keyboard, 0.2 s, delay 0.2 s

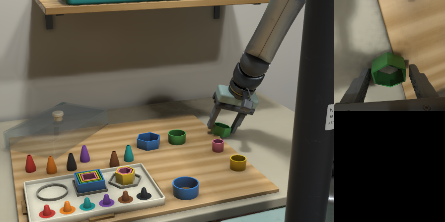R 154 506 1246, -31 91 28, -95 -27 -18, 59. Base. Camera 537, 0 35 94, 100 0 0

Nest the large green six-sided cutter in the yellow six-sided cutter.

> a1 r1 s1 x19
